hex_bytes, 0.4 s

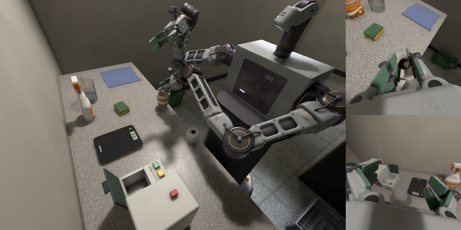R -34 244 670, -51 34 -79, -66 43 61, 112. L -24 547 813, -63 68 39, 19 -35 92, 27. Camera 708, 4 69 72, 100 -6 0

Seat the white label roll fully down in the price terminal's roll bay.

8008008008008008000027F67FB8088008008009F9
